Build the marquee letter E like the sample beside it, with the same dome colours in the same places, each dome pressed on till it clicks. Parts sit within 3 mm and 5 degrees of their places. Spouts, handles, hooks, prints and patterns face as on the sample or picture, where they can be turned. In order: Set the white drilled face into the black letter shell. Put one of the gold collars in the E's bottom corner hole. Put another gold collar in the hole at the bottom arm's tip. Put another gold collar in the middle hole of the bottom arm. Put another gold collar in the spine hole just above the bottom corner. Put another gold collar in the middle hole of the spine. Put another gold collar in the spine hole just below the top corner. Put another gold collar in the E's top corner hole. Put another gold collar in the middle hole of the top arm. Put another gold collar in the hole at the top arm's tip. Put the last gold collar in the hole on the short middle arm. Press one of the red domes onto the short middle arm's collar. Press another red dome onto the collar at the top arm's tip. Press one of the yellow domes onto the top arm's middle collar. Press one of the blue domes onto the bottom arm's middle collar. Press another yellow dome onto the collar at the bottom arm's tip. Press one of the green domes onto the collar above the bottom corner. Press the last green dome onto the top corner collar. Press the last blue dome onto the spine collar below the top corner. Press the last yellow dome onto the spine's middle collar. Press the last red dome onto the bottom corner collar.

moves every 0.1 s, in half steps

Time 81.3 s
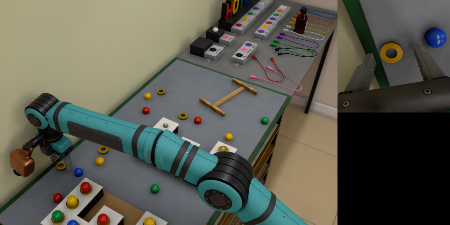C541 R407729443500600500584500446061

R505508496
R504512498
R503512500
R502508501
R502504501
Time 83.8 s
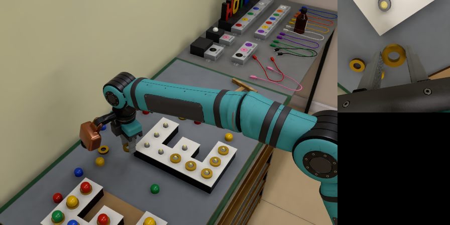C541 R466715448499600500559500419035

R626502511498524499500
R610506509498520499500
R584512507501516498500
R553512502501508498500
hold
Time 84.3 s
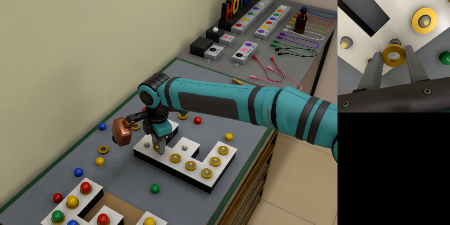C541 R488717450500600500547500411035

R508500499
hold
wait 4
R500496497
hold
hold
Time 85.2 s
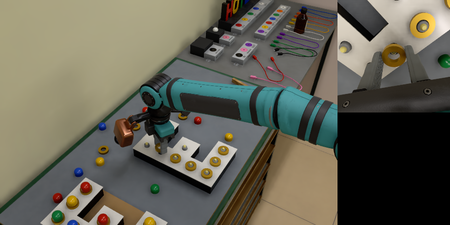C541 R489717450500600500546500411035

hold
R503506500
R503514500500502500500
R503520500
R503518500
R504514498
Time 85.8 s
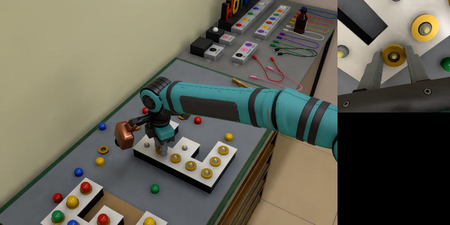C541 R489721450500600500546500411035

R503508500
R501504498
hold
hold
hold
R501496498500500500510
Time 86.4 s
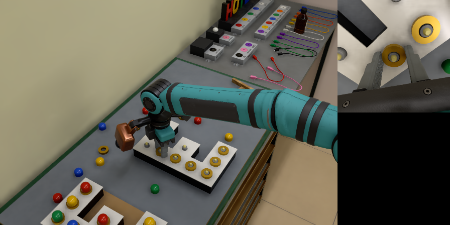C541 R490722450500600500546500411035

R501496498500500500509
hold
hold
R500494500
R494476501
R484456505
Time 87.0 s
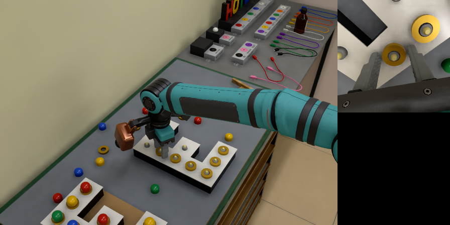C541 R489721450500600500546500411044

R454448511
R425456517
R399478522
R391498527500500500506
R389514525
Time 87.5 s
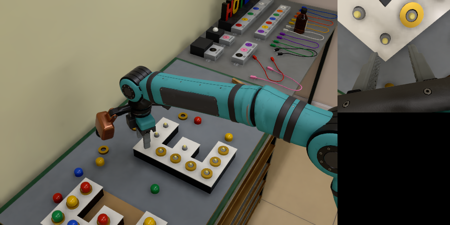C541 R473713454500600500546500411050

R391524524
R391530524
R394536526
R401540524
R410544521
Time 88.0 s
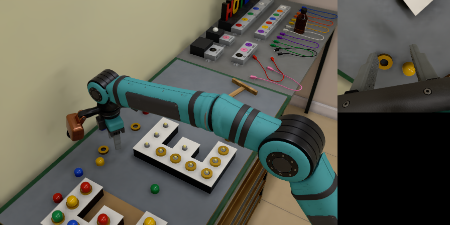C541 R448721460501600500546499411050

R434544516
R458538509
R482524504
hold
hold
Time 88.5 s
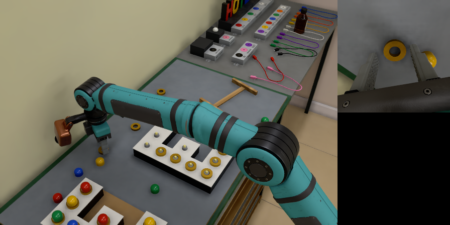C541 R438728462500600500546500411050

hold
R504506498
R502516497502500501500
R502518497
R501514498
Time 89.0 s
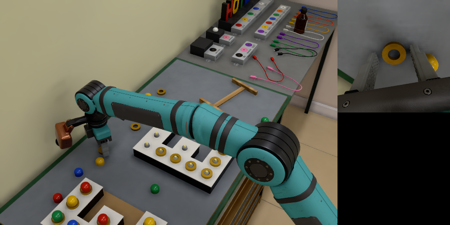C541 R438731462500600500546500411050

hold
R503500500
hold
R503496500499500502473
hold
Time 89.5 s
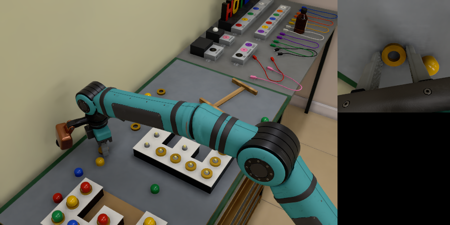C541 R439732462499600500546500411033

hold
hold
R514490498
R536476494
R565456493
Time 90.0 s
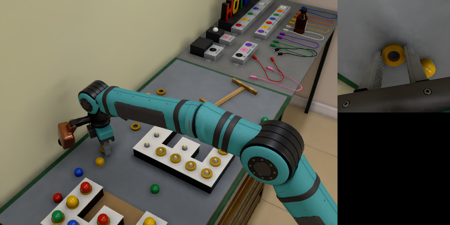C541 R441731462499600500546500411032

R590438489
R604430490
R613428489
R615436488
R615450488
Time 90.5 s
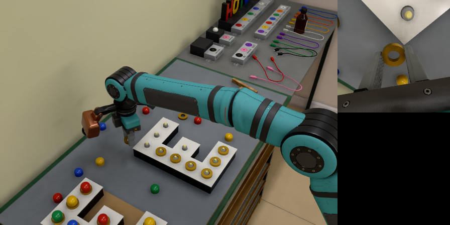C541 R465716459499600500546501411032

R600476489
R569506491
R538524496
hold
hold
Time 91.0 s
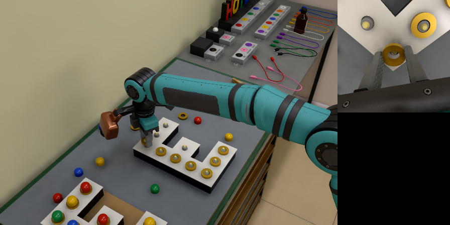C541 R477717458499600500546500411032

hold
R501504498
R503514500501500498500
R503520500
R501518498
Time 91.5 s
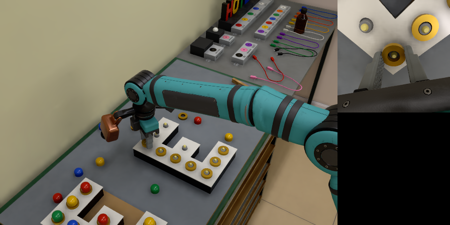C541 R477720458500600500546500411033

R501512498
R503510500
hold
hold
hold
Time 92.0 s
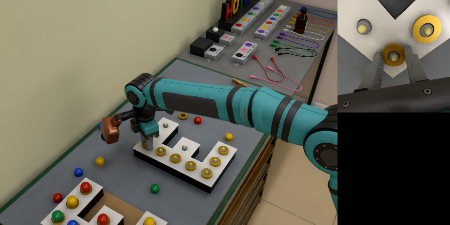C541 R477722458500600500546500411032

R503498500500500500511
hold
R501498498
hold
R500492500
R499468504
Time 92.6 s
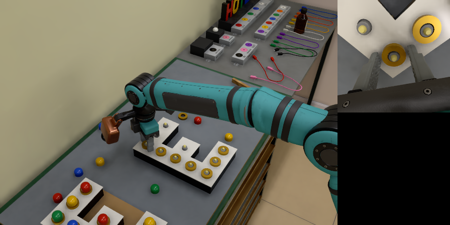C541 R477722458500600500546500411043

R497442515
R485436544
R470454577500500500506
R460500602
R458538611
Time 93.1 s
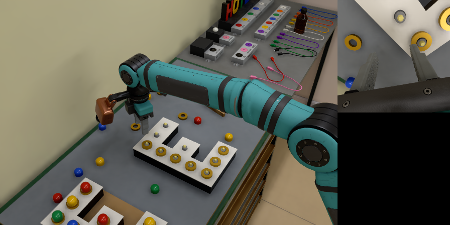C541 R472714472500600500546500411049

R461562608
R462568602
R472562579
R481550553
R491528526
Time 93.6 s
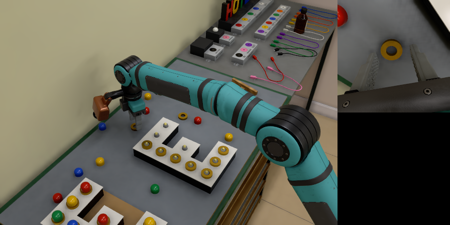C541 R465728490500600500546500411049

hold
hold
hold
R501500496
R501504496
R501510496
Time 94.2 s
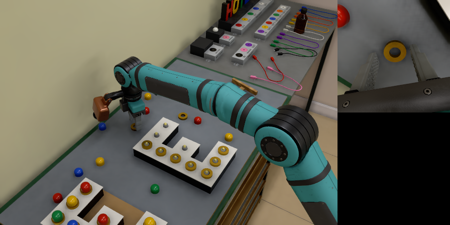C541 R465729491500600500546500411049

R500514497
R501514498
R501510498
R501504498
hold
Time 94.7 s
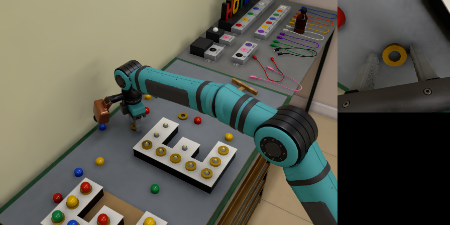C541 R465732491500600500546500411049

hold
R501498498500500500473
hold
hold
hold
R504486495
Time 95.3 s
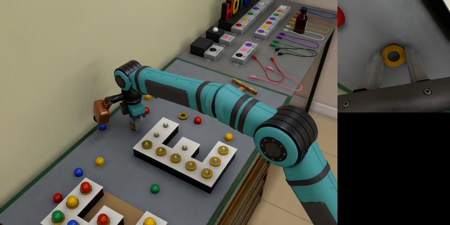C541 R464732491500600500546500411034

R508464493
R519440481
R534426463
R553426445
R565436431
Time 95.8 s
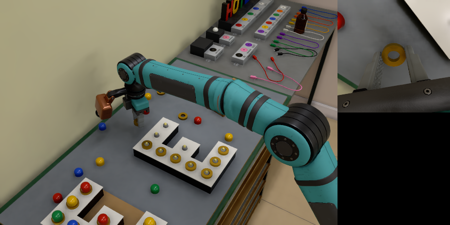C541 R470721486500600500546500411034

R572452426
R572470426
R562488436
R543508455
R523518475
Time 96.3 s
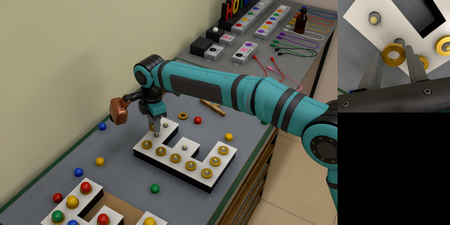C541 R484715471500600500546500411034

hold
R502504497
hold
hold
R501504498
R501512498
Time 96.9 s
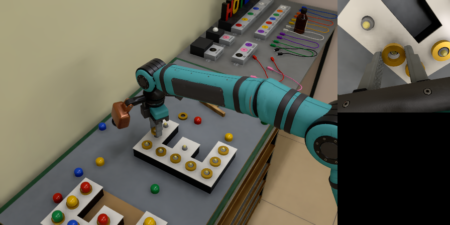C541 R485717470500600500546500411034

R503518500
R501518498
R501514498
R501510498
hold
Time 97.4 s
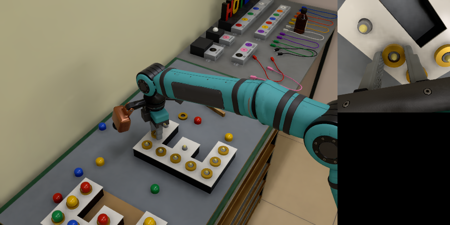C541 R485722470500600500546500411033

hold
hold
R501498498
hold
R501500498
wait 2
R501500498502500501511
hold
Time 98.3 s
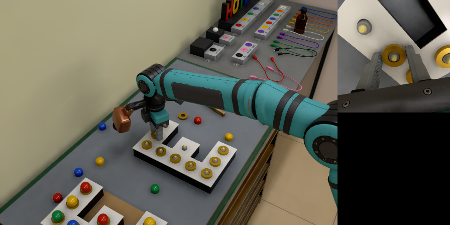C541 R485722470500600500546500411044

hold
hold
R502482501
R501456508
R502436534
R503434570
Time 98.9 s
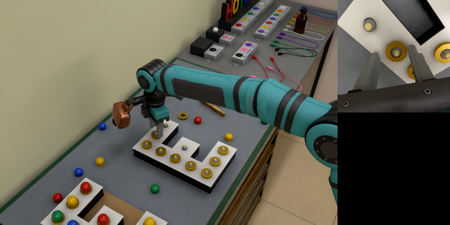C541 R485716472500600501546501411044

R506456604
R506486624
R507510629
R507528629500500500500
R506534626500500500506
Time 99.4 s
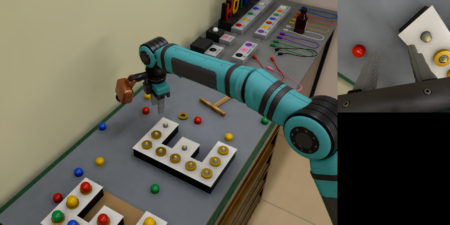C541 R486713498500600500546500411044

R506538624
R506538624
R506540624
R506540624
R505540621
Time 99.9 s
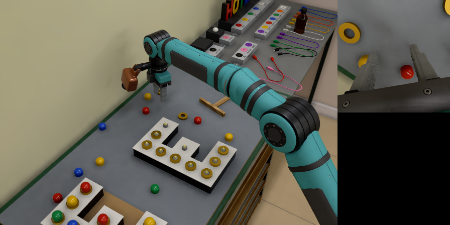C541 R487723526499600500546500411050

R503534607
R503526584
R502516554
hold
hold
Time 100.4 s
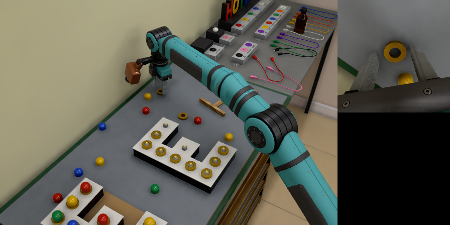C541 R487729544500600500546500411050

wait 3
R500496497
hold
hold
R500496497
hold
hold
R499500494
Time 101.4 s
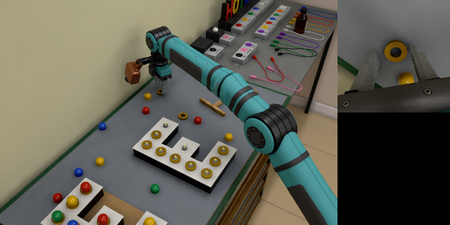C541 R487729544500600500546500411050

R500502493
R500508493
R502510494
R501512496
R500510497
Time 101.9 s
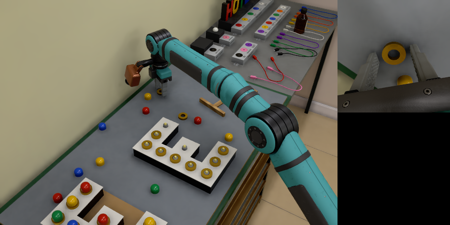C541 R487731543500600500546500411050

hold
hold
hold
R502496497500500500473
hold
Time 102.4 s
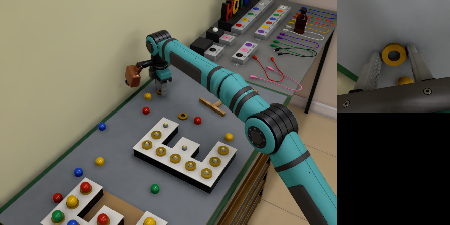C541 R487732543500600500546500411033

hold
hold
R501490486500504500500
R502476464500512500500
R504460434500522500500
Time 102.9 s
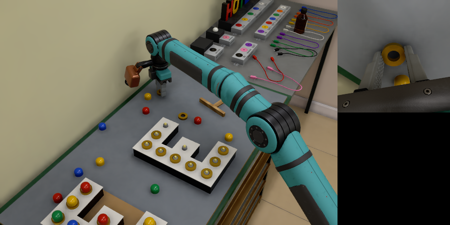C541 R487730540500600500542500409032

R509452407500532500500
R512452389500538500500
R512456382500542500500
R510460378500544500500
R509462380500544500500
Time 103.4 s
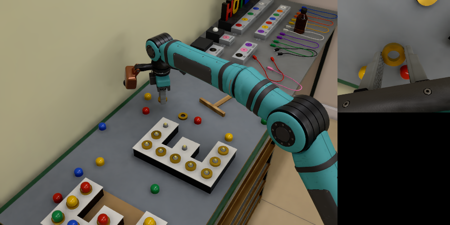C541 R490721516500600500512500401032

R511464381500544500500
R511466381500542500500
R511470381500542500500
R509478383499540502500
R508490399499536502500
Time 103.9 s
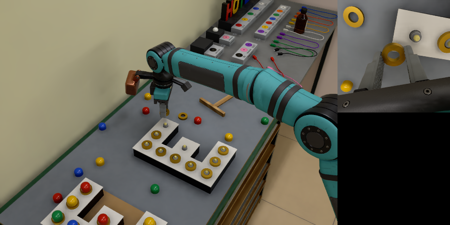C541 R492715490500600500480500402032

R506506425500526500500
R504514454500516500500
hold
hold
hold
hold
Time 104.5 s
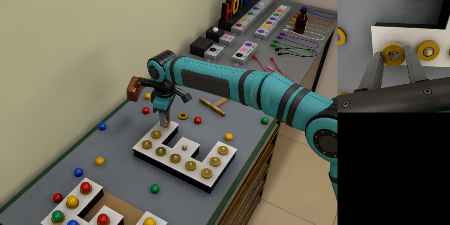C541 R493717482499600500470500405032

R501506498
R501512498498502499500
R501518498
R500516497
R500514497
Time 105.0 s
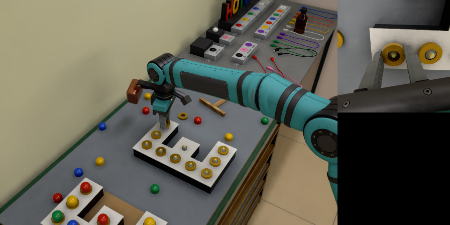C541 R493720482500600499469499405032

R501508498
R501504498
hold
hold
R501496498500500500511
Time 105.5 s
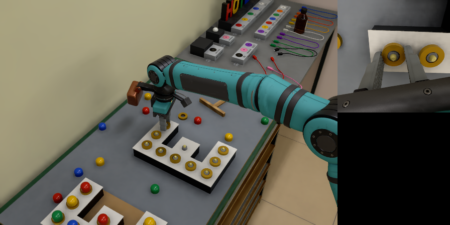C541 R493722482500600499469500405032

hold
hold
hold
R501494498
R502472501
R505448506502502501500
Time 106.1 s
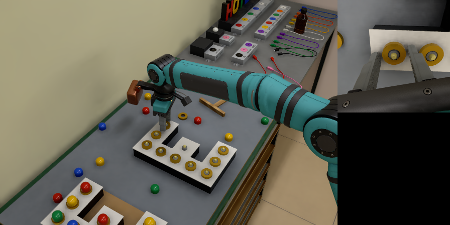C541 R493720482500600499469499405043

R521438528502510501500
R541452552500518500506
R554494575500524500500
R558534580500526500500
R556562576500524500500
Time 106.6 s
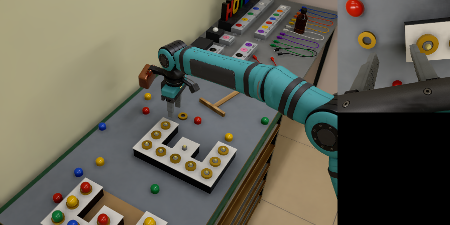C541 R502717496499600500455499411049

R551570570501522498500
R540562554501518498500
R527548535501512498500
R514526515
hold
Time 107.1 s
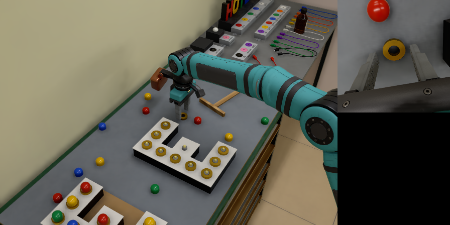C541 R509729505500600499446500416049

hold
hold
hold
R501500496
R499502494
R499508494
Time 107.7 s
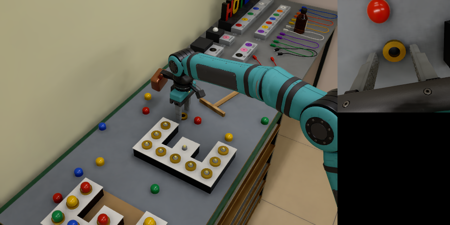C541 R509729505500600500446500416049

R501512496502502501500
R501514498
R501510498
hold
hold
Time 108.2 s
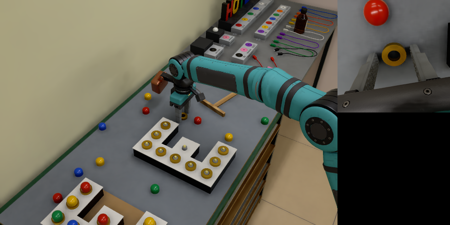C541 R509732505500600500446500416049

hold
R500496497500500500473
hold
R500498497
hold
R500482493
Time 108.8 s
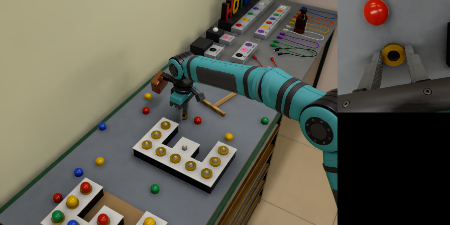C541 R509732505500600500446500416035

R501456486
R501430461
R501420431
R499426400
R499442380
